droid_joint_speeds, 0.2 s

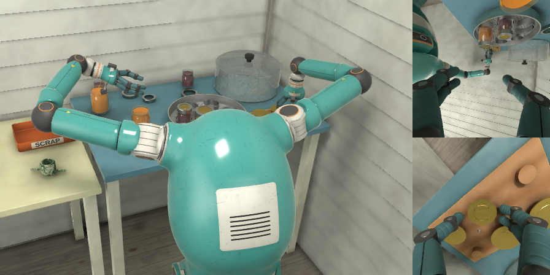R joints 116 100 -96 102 103 -77 -40, 477 -432 37, 0 0 -100, 43 90 0, 64, tips 0 -41 145, 12 40 147, -12 40 147. L joints 78 95 -39 97 -16 74 15, 464 213 248, -10 -93 -35, 99 -10 -1, 77, tips 0 48 146, 12 -47 147, -12 -46 146. Torso joints 373. Base. Camera -1109 403 1058, 80 -23 -55, -25 -97 5

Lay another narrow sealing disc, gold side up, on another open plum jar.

[-0.06, -0.02, -0.02, 0.00, -0.02, 0.08, 0.00, 0.49, 0.000, 0.000, 0.000, 0.000, 0.000, 0.000, 0.000, 0.000, 0.000, 0.00, 0.00, 0.00, 0.00, 0.00, 0.00, 0.00, 0.39, 0.000, 0.000, 0.000, 0.000, 0.000, 0.000, 0.000, 0.000, 0.000, 0.000, 0.000, 0.000, 0.00]
